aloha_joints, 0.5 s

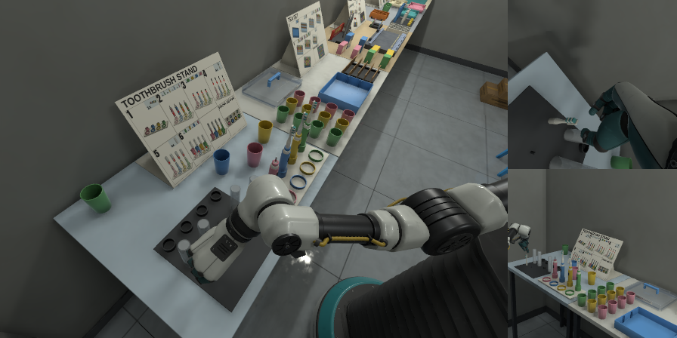R joints 59 -15 46 7 -62 -60, 730 -41 116, 36 -21 -91, 51 86 0, 14, tips 15 26 124, 15 68 125, 6 43 74, -10 40 66, -21 39 59. Torso joints 341. Base. Camera 659 130 643, -2 -65 -76, -100 -6 8
[1.034, -0.256, 0.795, 0.127, -1.085, -1.043, 0.15, 0.015, 0.026, 0.124, 0.015, 0.068, 0.125, 0.006, 0.043, 0.074, -0.010, 0.040, 0.066, -0.021, 0.039, 0.059, 0.341, 0.000, 0.000, 0.000]

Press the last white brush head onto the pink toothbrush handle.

[1.021, -0.249, 0.691, 0.140, -0.971, -1.071, 0.15, 0.015, 0.026, 0.124, 0.015, 0.067, 0.125, 0.006, 0.043, 0.074, -0.010, 0.040, 0.066, -0.021, 0.039, 0.059, 0.341, 0.000, 0.000, 0.000]
